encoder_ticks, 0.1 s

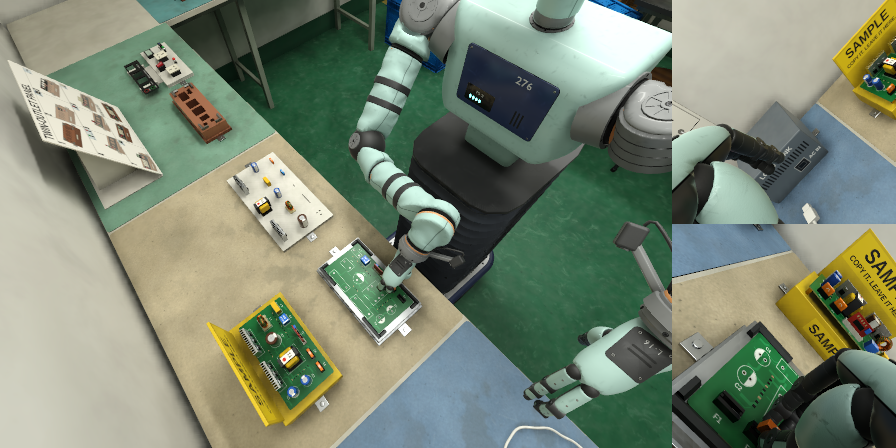R joints 52 1 -58 90 46 -121 113, 437 98 50, 1 -3 -100, 100 -1 1, 1, tips 12 31 104, 17 44 105, 3 45 105. L joints 82 104 -57 121 113 -81 66, 441 347 346, 0 0 -100, -100 0 0, 81, tips 13 10 103, 18 -89 104, 3 -90 105. Torso joints 273. Base. Camera 645 225 767, -26 -41 -87, -78 62 -7
2642,2063,1383,3068,2570,673,3337,1,12,31,104,17,44,105,3,45,105,2980,3236,1403,3427,3329,1123,2803,81,13,10,103,18,-89,104,3,-90,105,273,0,0,2048

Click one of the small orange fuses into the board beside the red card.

2642,2064,1379,3063,2567,681,3336,0,13,46,99,17,35,101,4,40,102,2980,3235,1403,3426,3330,1122,2803,81,13,10,103,18,-89,104,3,-90,105,273,0,0,2048
